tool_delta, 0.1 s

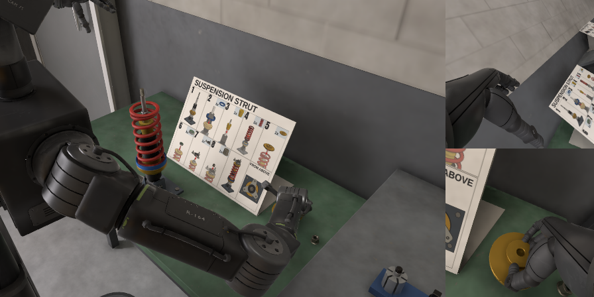R 188 792 770, -25 93 28, 74 0 67, 24, tips 13 14 91, 13 64 91, 5 38 53, -8 35 47, -18 35 43. L -376 373 1167, 59 81 -8, -81 57 -13, 81, tips 13 10 103, 18 -89 104, 3 -90 105, -11 -90 102, -24 -88 86. Base. Camera 835, 0 59 80, 100 0 0

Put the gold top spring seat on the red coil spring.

R506500486500500500485t501513497i502487496m500500500r500499501l500500500 L500500500 B500500500
